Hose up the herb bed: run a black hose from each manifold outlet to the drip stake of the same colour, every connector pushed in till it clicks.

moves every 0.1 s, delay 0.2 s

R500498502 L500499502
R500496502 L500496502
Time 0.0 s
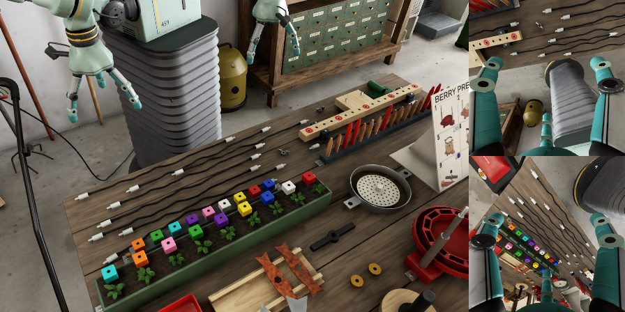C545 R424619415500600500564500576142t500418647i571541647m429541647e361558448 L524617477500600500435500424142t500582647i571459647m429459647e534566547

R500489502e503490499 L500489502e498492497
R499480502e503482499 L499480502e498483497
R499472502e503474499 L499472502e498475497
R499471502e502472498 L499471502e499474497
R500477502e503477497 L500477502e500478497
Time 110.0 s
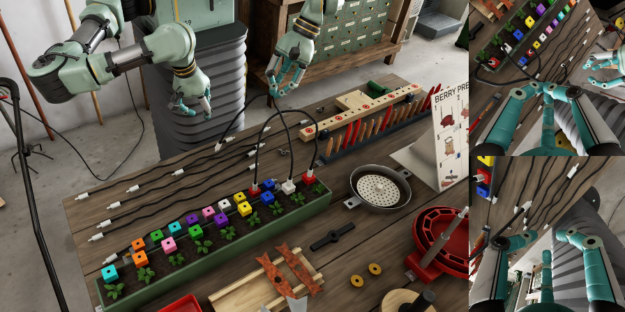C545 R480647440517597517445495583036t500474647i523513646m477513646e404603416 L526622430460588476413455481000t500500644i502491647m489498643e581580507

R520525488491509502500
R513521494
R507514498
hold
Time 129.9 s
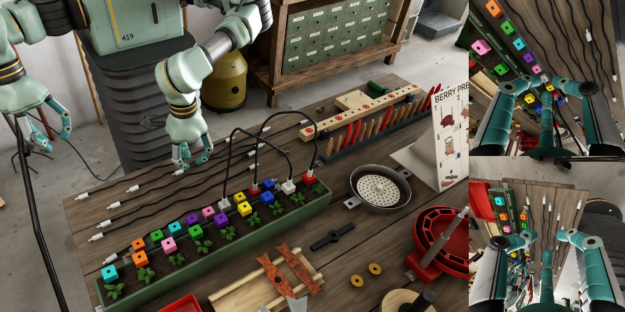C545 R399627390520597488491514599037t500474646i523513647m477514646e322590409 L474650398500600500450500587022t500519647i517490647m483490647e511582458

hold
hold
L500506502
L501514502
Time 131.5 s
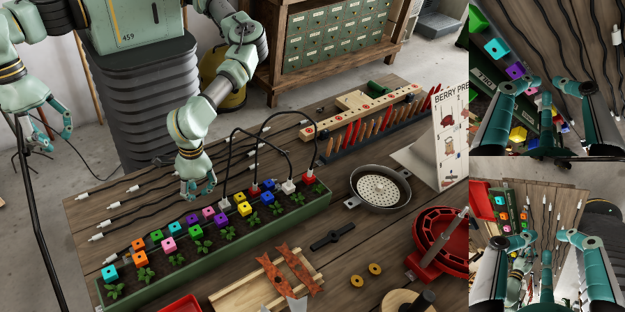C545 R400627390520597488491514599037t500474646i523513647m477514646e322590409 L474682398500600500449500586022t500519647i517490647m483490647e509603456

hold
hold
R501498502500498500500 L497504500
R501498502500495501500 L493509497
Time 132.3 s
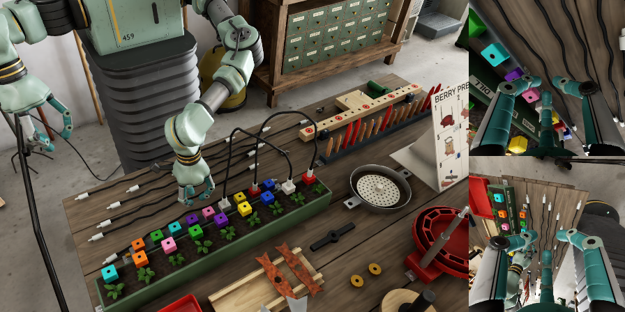C545 R400627390520597489485514598037t500474646i523513647m477514646e322590409 L472686396500600500449500586022t500519647i517490647m483490647e507605455

R500498501500486502500 L494522498
R501498502500488502500 L497519500
L500515501
R501498502500496500500 L500512501
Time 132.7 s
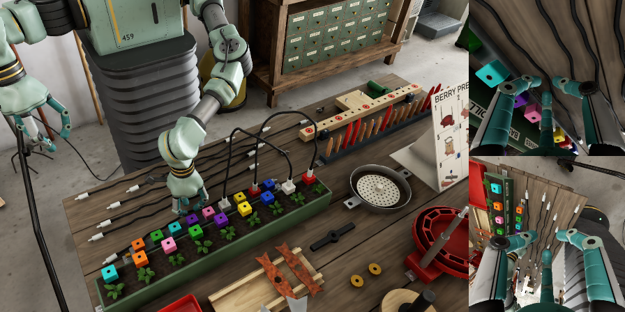C545 R400627390520598492469514594037t500474646i523513647m477514646e323590409 L468695394500600500450500586022t500519647i517490647m483490647e499612454

hold
L500503502
R500499501
Lt500496500i497502500m504502500
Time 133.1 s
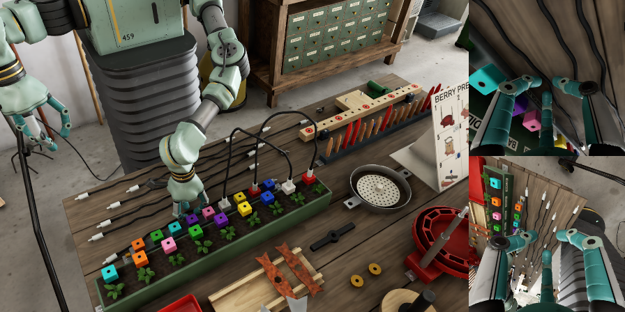C545 R400627390520598493465514593037t500474646i523513647m477514646e323589409 L468698394500600499450501586022t500519646i516491647m483491646e498614454

Li496502500
Lt500495500i496503500m504502500
Lt500496500i496503500m504502500
Lt500496500i496502500m504502500
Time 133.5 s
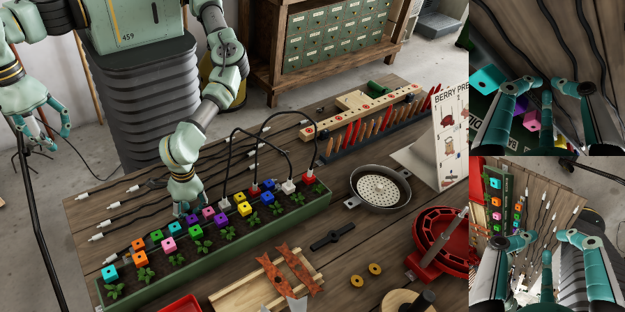C545 R400627390520598493465513593037t500474646i523513647m477514646e323590409 L468698394500600499450501586015t500516646i513492647m486492646e498614454

Lt500496500i496502500m504502500
Lt500495500i496502500m504502500
Lt500495500i496503500m504503500
Lt500494500i495503500m505503500
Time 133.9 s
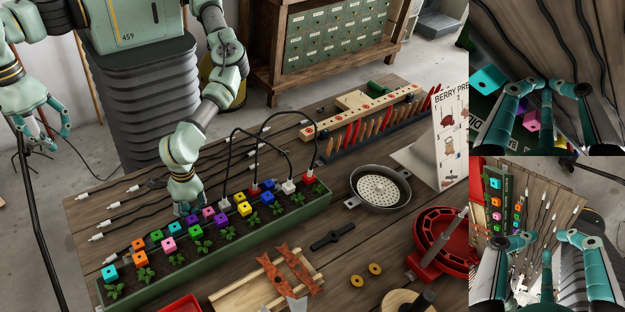C545 R400627390520598493465514593037t500474646i523513647m477514646e323590409 L468698394500600499450500586007t500512647i510494647m490493647e498614454

Lt500494499i495503499m505504499
Lt500492499i494504499m506504499
Lt500497498i493504498m507505498
L501505502500500500500t500497498i493505498m503503498
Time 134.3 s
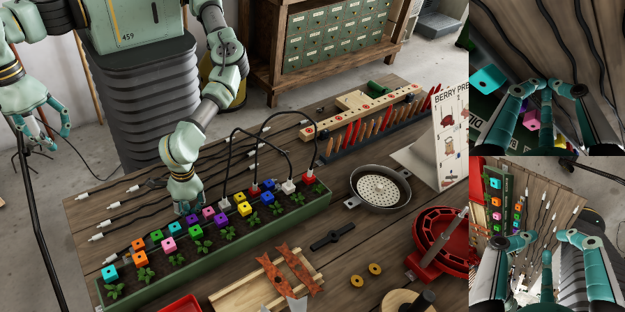C545 R400627390520598493465514593037t500474646i523513647m477514646e323590409 L468697394500600500450500586004t500511649i507495648m491494648e498614454

Lt500489495i490507494m511507494
Lt500478489i479512484m523513484
Lt500470482i470518472m532519473
Lt500469479i468520468m531519470
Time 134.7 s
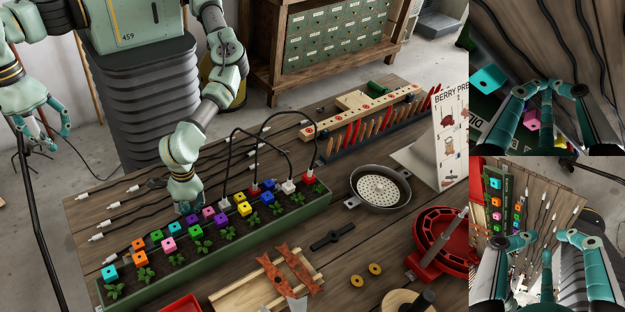C545 R400627390520598493465514593037t500474646i523513647m477514646e323590409 L468697394500600500450500586000t500510648i505496648m494496647e498614454

Li468520469
Lm531518471
hold
hold
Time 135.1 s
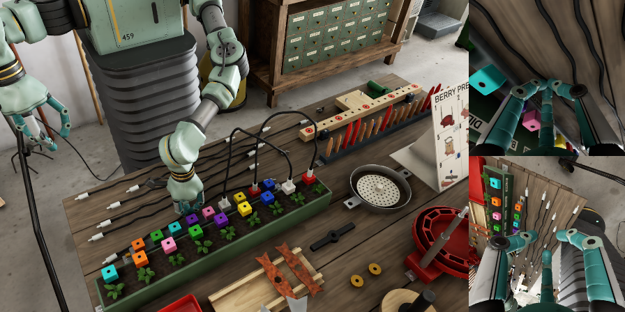C545 R400627390520598493465514593037t500474646i523513647m477514646e323590409 L468698394500600500450500586000t500510648i505496648m495497647e498614454

hold
hold
R502499501
hold
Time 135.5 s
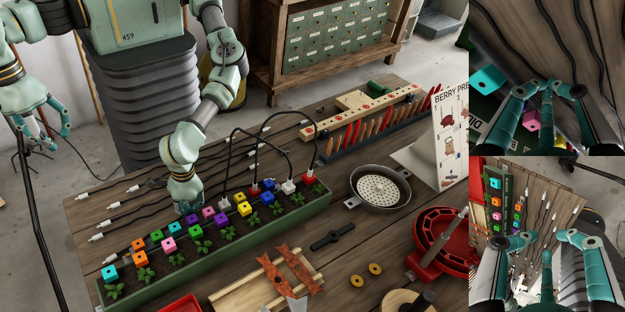C545 R400627390520598493465514593037t500474646i523513647m477514646e323590409 L468698394500600500450500586000t500510648i505496648m495497647e498614454

hold
hold
hold
R501499501500498501500 L501501501
R501499501500495501500 L501497501
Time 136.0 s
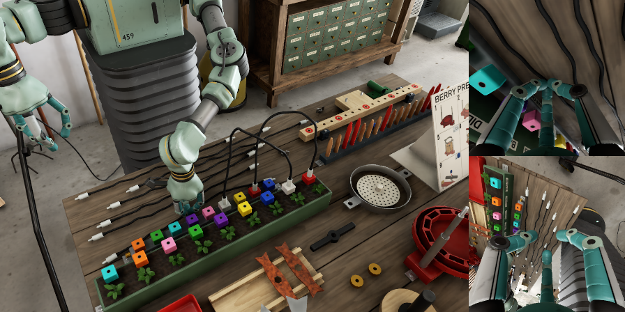C545 R400627390520598493465514593037t500474646i523513647m477514646e323590409 L468698394500600500450500586000t500510648i505496648m495497647e498614454

R501499501500491501500 L501489502
R501499501500487501500 L501480503
R500498502500485502500 L501465507e515481502
R500498502500484502500 L501454511
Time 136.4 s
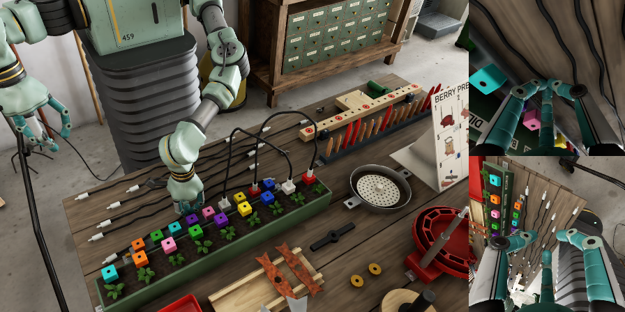C545 R400627389519598495458513590037t500474646i523513647m477514646e324589408 L468696394500600500450500586000t500510648i505496648m495497647e499612454

R500498502500484502500 L502445514
R501498501501484502500 L502441516
R501499501501485502500 L502439516
R501499501501486501500 L501438517
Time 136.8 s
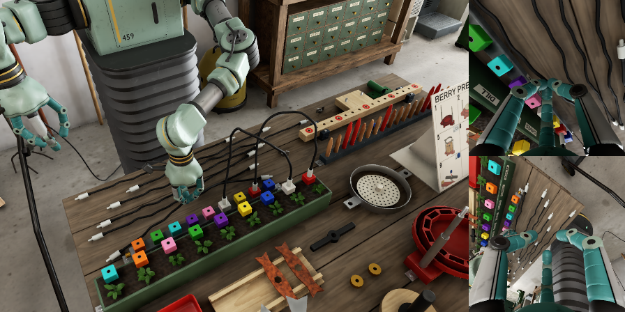C545 R400627390518598498443512581037t500474646i523513647m477514646e324589408 L469681397500600499450501586000t500510648i505496648m495497647e506603455

R500499502500489501500 L501438517
L501438517
R500498502 L501438517
R500498502500498500500 L502439518500500501500
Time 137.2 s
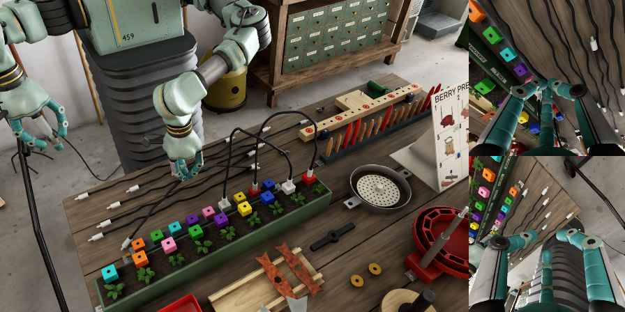C545 R400627390517599501433510574037t500474646i523513647m477514646e325588407 L469664401500600499450501586000t500510648i505496648m495498647e511592457

R501499501500495501500 L502440520500499502500
R501499501500491501500 L503441523499498504500
R501499501500486502500 L503443527498497506500e523473521
R502498502500483502500 L504444530496496507500e528477525
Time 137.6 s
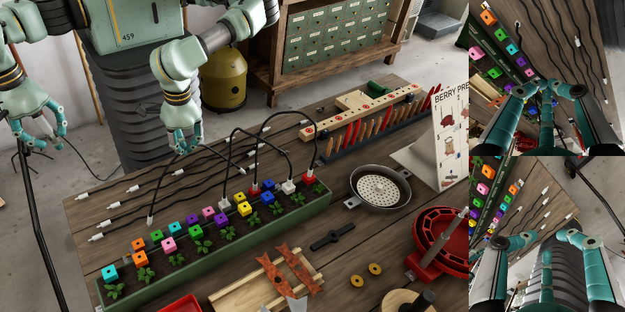C545 R400627390516599502429510570037t500474646i523513647m477514646e326588407 L469644407499600499449500586000t500510648i505496648m495498646e516576461

R509499506500482502500 L503445532496496508500
R517500511500484502500 L504444532496496508500
R527502516500486501500 L503444532496496508500
R535503520500489501500 L504447531496496508500
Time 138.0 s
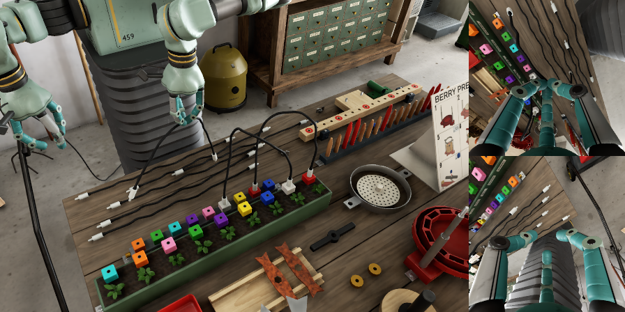C545 R402627391513599505418508556037t500474646i523513647m477514646e329587405 L470626416491599494446500584000t500509648i505496648m495498646e525569470

R540503522500490501500 L503455527497496507500
R541503523500491501500 L503465521497497506500
R536502521500492501500 L502478513
R528502517500494500500 L501488507
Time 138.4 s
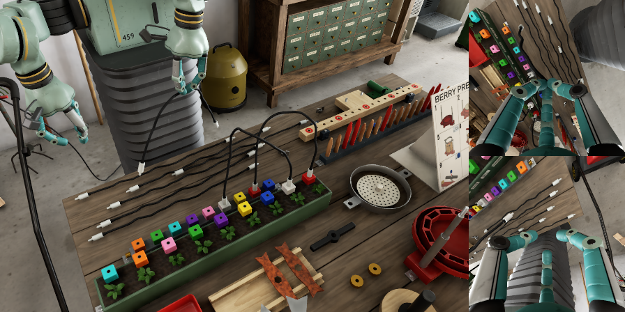C545 R413628397511599506412507546037t500474646i523513647m477514646e339587400 L471612424484598490442499582000t500509648i505496648m495498646e532563478

R517501511500496500500
L499498502
R503499503
hold
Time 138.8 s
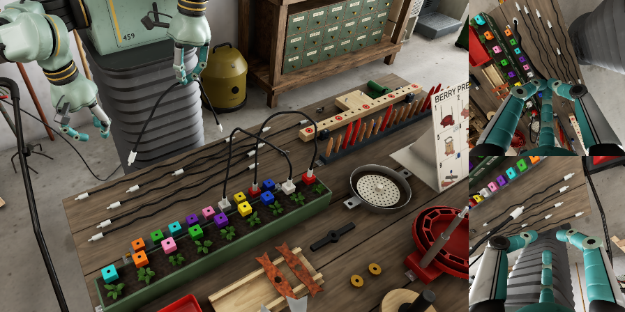C545 R420629401510599507409507541037t500474646i523513647m477514646e345587397 L471609426482598489442498581000t500509648i505496648m495498646e533562480

hold
hold
hold
hold
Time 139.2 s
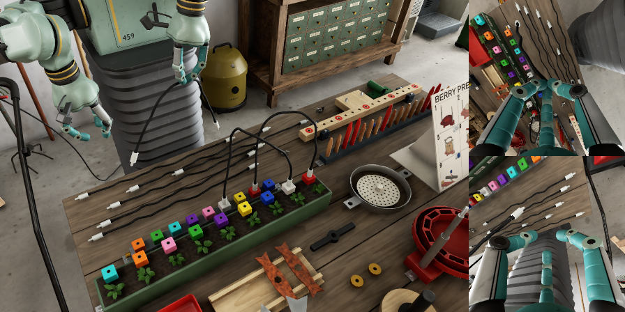C545 R421629401510599507409507541037t500474646i523513647m477514646e346587397 L471609426482598489442498581000t500509648i505496648m495498646e533562480

L501500502
hold
hold
hold
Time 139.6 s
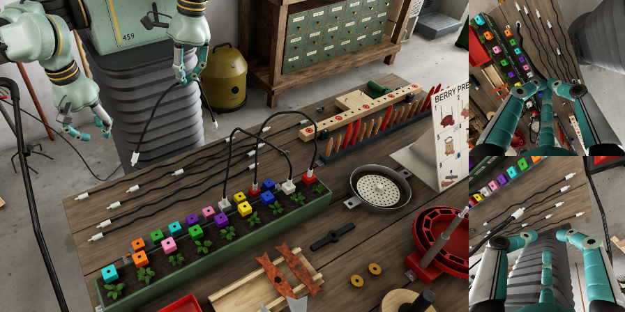C545 R421629401510599507409507541037t500474646i523513647m477514646e346587397 L471609426482598489442498581000t500509648i505496648m495498646e533562480

hold
hold
hold
hold
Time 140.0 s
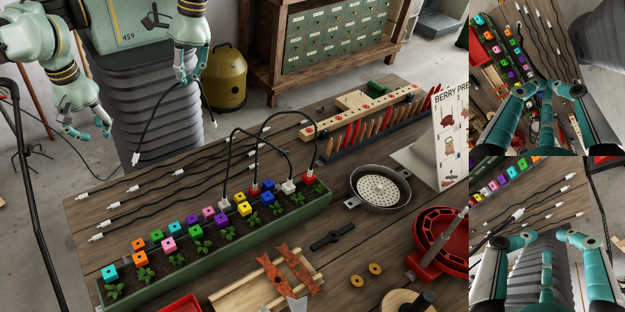C545 R421629401510599507409507541037t500474646i523513647m477514646e346587397 L471609426482598489442498581000t500509648i505496648m495498646e533562480

hold
hold
hold
B500507500
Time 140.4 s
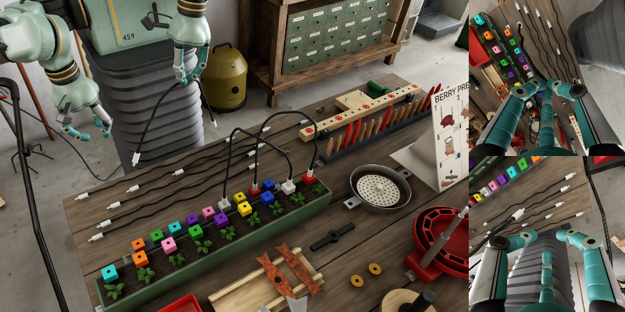C545 R421629401510599507409507541037t500474646i523513647m477514646e346587397 L471609426482598489442498581000t500509648i505496648m495498646e533562480

B500521500
B501538500
B501550500
B501556500
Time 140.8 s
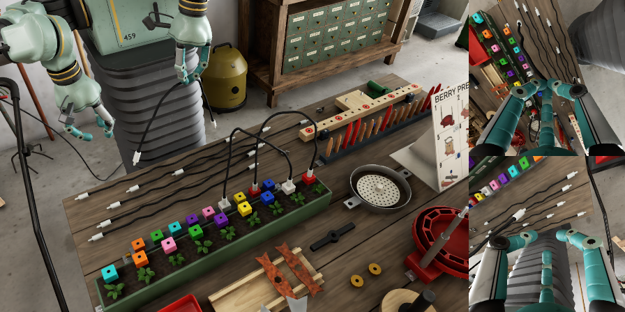C545 R425630403511599508409507541037t500474646i523513647m477514646e353587400 L475609428483598489442499581000t500509648i505496648m495498646e539562484

B500553500
B500542500
B500524500
hold
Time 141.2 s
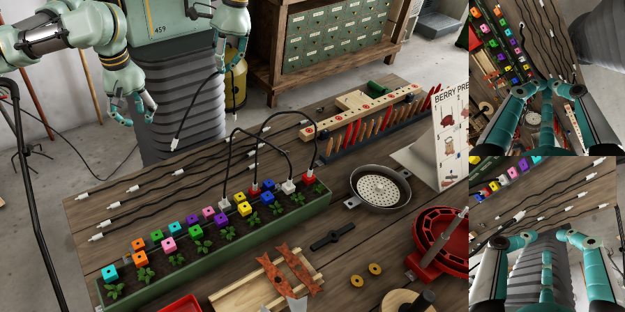C545 R445629415510599507409506541037t500474646i523513647m477514646e367587408 L496609440481598489442498581000t500509648i505496648m495498646e554562492

hold
hold
hold
hold
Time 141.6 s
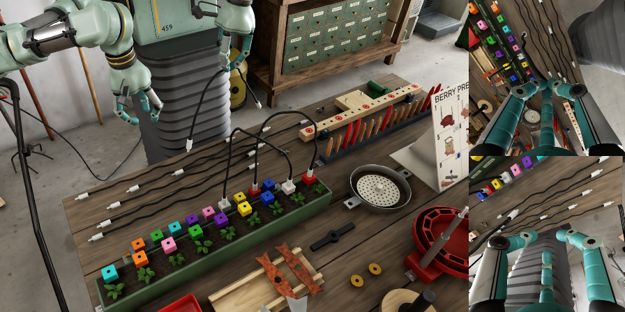C545 R444630415511599507409507541037t500474646i523513647m477514646e371587412 L495609440483598489442499581000t500509648i505496648m495498646e558562494

hold
hold
hold
hold
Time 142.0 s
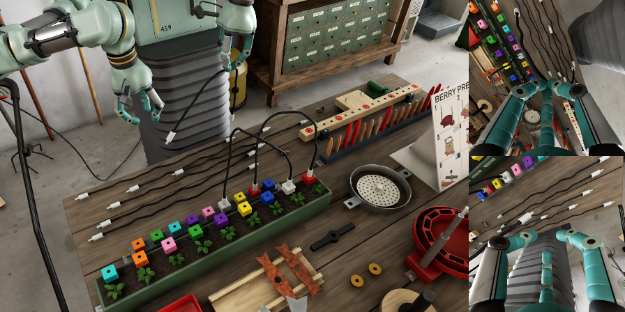C545 R447629416510599507409506541037t500474646i523513647m477514646e372587411 L497609441482598489442498581000t500509648i505496648m495498646e559562495

hold
hold
hold
hold
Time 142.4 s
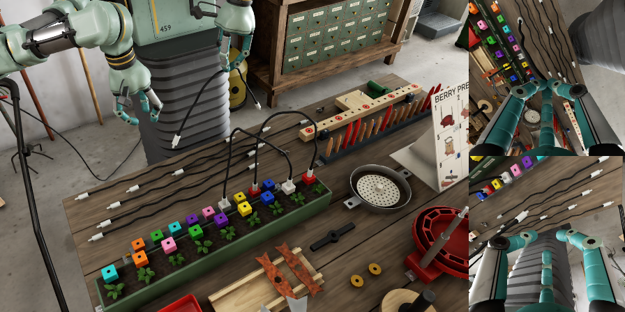C545 R446629415511599507409507541037t500474646i523513647m477514646e371587412 L496609440482598489442498581000t500509648i505496648m495498646e558562494

hold
hold
hold
hold
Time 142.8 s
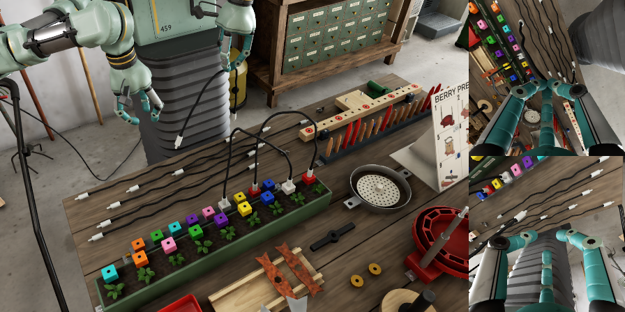C545 R446629416510599507409507541037t500474646i523513647m477514646e372587411 L497609441482598489442498581000t500509648i505496648m495498646e558562495

hold
hold
hold
hold
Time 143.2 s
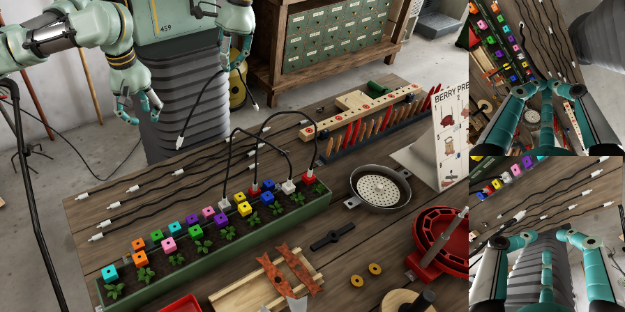C545 R446629416510599507409507541037t500474646i523513647m477514646e371587412 L497609441482598489442498581000t500509648i505496648m495498646e558562494

hold
hold
hold
hold
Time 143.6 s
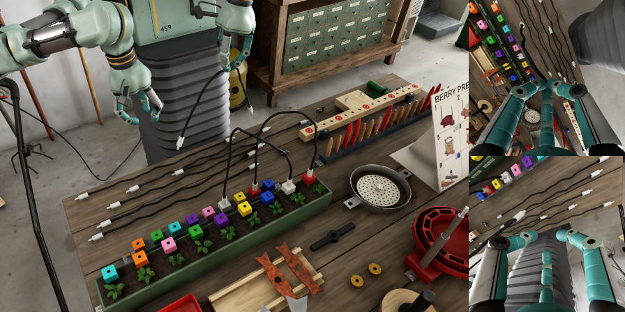C545 R446629416510599507409507541037t500474646i523513647m477514646e371587412 L497609441482598489442498581000t500509648i505496648m495498646e558562494

hold
hold
hold
hold
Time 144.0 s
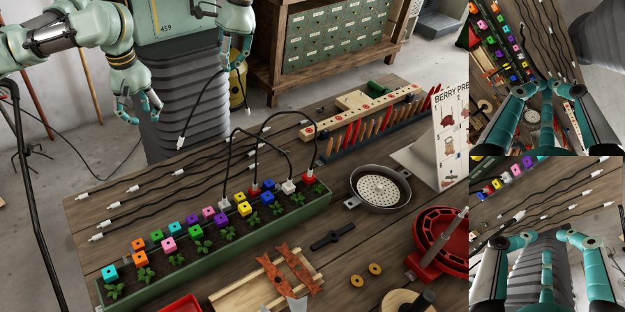C545 R446629416510599507409507541037t500474646i523513647m477514646e371587412 L497609441482598489442498581000t500509648i505496648m495498646e558562494

hold
hold
hold
hold
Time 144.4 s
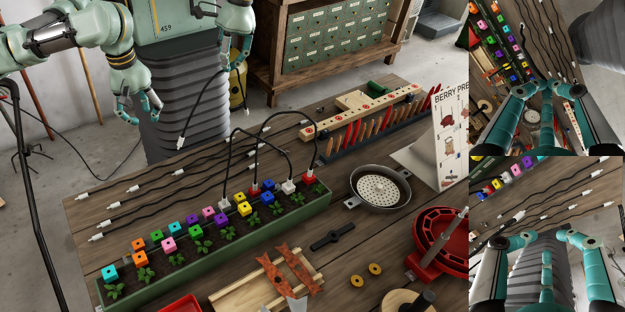C545 R446629416510599507409507541037t500474646i523513647m477514646e371587412 L497609441482598489442498581000t500509648i505496648m495498646e558562494

hold
hold
R509500501499499501500
R519501500498497502500
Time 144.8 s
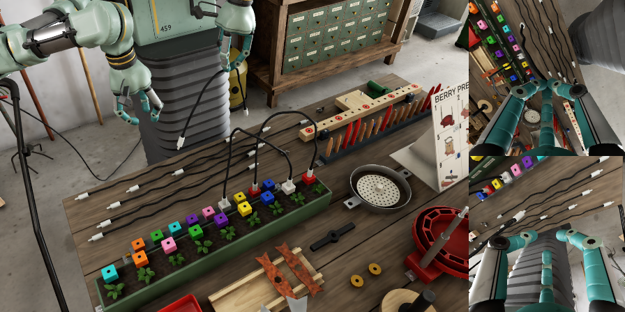C545 R446629416510599507409507541037t500474646i523513647m477514646e371587412 L497609441482598489442498581000t500509648i505496648m495498646e558562494

R536503499496495503500
R548506498495493504500
R551511498494493505500
R546515500495494504500
